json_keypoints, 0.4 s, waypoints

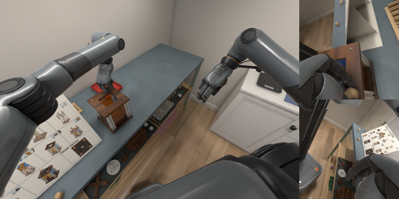R 369 -400 244, -1 1 -100, -17 99 1, 54, tips 17 11 123, 27 82 125, 6 82 125, -13 40 67. L 645 12 199, 25 -16 -95, 81 -50 30, 18, tips 17 -29 123, 25 -63 125, 6 -65 124, -13 -42 57. Base. Camera 123 -27 640, 61 -23 -76, -35 -94 0
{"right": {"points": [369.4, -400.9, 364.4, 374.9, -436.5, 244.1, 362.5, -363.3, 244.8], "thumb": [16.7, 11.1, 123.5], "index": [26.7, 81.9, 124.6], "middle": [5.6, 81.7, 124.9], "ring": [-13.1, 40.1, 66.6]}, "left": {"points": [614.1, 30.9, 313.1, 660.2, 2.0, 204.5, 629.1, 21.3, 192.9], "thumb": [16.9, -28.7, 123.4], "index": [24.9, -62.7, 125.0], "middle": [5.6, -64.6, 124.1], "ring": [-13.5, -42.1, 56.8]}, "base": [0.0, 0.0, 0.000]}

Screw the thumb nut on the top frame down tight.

{"right": {"points": [369.6, -401.5, 364.1, 375.1, -437.2, 243.7, 362.6, -363.7, 244.4], "thumb": [16.8, 11.3, 123.5], "index": [27.1, 82.4, 124.6], "middle": [5.6, 81.0, 124.9], "ring": [-13.2, 40.3, 66.5]}, "left": {"points": [610.8, 23.8, 312.9, 662.9, 3.1, 204.8, 626.0, 17.7, 192.2], "thumb": [16.9, -26.6, 123.5], "index": [25.0, -64.7, 125.1], "middle": [5.6, -66.1, 124.1], "ring": [-13.5, -41.5, 56.8]}, "base": [-0.1, 0.0, 0.000]}
